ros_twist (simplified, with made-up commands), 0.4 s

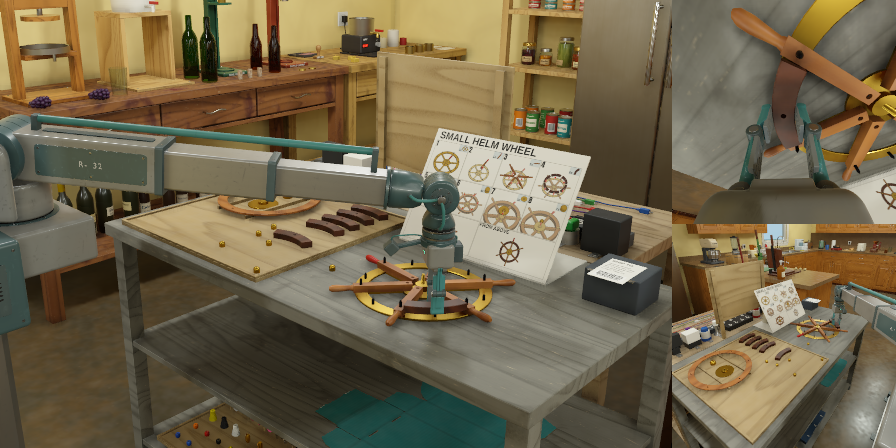R 589 -641 36, 0 0 -100, 66 75 0, 28. Camera -557 -1486 703, 67 66 -33, 70 -72 0

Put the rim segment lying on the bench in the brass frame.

twist: {linear: {x: 0.001, y: 0.001, z: -0.022}, angular: {x: 0.00, y: 0.00, z: 0.00}}
gripper: {position: 0.017}
